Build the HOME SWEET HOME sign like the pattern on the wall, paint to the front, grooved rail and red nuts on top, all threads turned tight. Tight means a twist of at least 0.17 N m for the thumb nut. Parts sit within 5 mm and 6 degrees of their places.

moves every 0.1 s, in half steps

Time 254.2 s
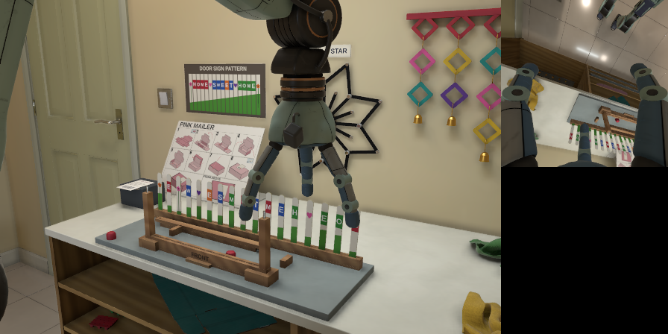C513 R515548403499600500427500568142t500418647i571541647m429541647e448456360

hold
B501501500
B502503500
B505507500
B507511500
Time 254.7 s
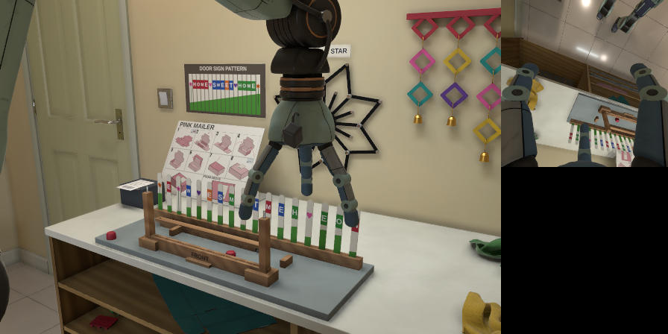C513 R515548404499600500427500568142t500418647i571541647m429541647e447456362

B510514500
B512517500
B514520500
B516523500
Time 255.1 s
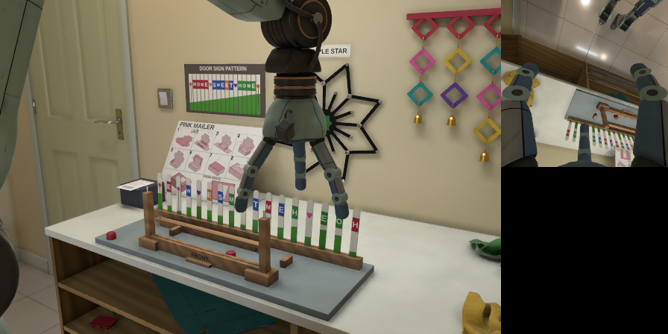C513 R514548412499600500427500568142t500418647i571541647m429541647e445456370

B518526500
B520529500
B522531500
B523533500
